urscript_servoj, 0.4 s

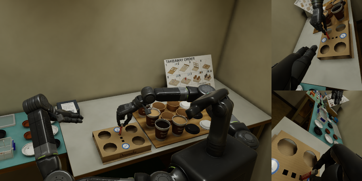R joints 105 18 -93 86 95 -45 -2, 539 87 116, 12 10 -99, 35 92 14, 1, tips 16 35 124, 16 56 125, 6 45 63, -10 43 56, -22 41 51. L joints 99 63 -60 72 111 -98 -47, 502 400 219, 0 0 -100, -43 90 0, 30, tips 56 -104 75, 26 -143 96, 4 -153 102, -18 -145 97, -40 -123 85. Torso joints 222. Base. Camera -311 611 933, 70 -49 -51, -54 -84 7
servoj([1.8277, 0.3228, -1.6218, 1.5006, 1.6542, -0.7892, -0.0277]) # right
rq_move(254) # right
set_thumb([0.016, 0.035, 0.124]) # right
set_index([0.016, 0.056, 0.125]) # right
set_middle([0.006, 0.045, 0.063]) # right
set_ring([-0.010, 0.043, 0.056]) # right
set_little([-0.022, 0.041, 0.051]) # right
servoj([1.7238, 1.0978, -1.0450, 1.2495, 1.9382, -1.7079, -0.8286]) # left
rq_move(176) # left
set_thumb([0.056, -0.104, 0.075]) # left
set_index([0.026, -0.143, 0.096]) # left
set_middle([0.004, -0.153, 0.102]) # left
set_ring([-0.018, -0.145, 0.097]) # left
set_little([-0.040, -0.123, 0.085]) # left
set_torso([0.222])
set_base([0.000, 0.000, 0.0000])

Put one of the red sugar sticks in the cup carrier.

servoj([1.8073, 0.2210, -1.6350, 1.3249, 1.7714, -0.8935, -0.1274]) # right
rq_move(255) # right
set_thumb([0.017, 0.052, 0.118]) # right
set_index([0.019, 0.039, 0.119]) # right
set_middle([0.006, 0.045, 0.062]) # right
set_ring([-0.011, 0.042, 0.056]) # right
set_little([-0.021, 0.041, 0.052]) # right
servoj([1.7255, 1.0984, -1.0443, 1.2538, 1.9388, -1.7080, -0.8246]) # left
rq_move(177) # left
set_thumb([0.055, -0.104, 0.075]) # left
set_base([0.000, 0.000, -0.0001])
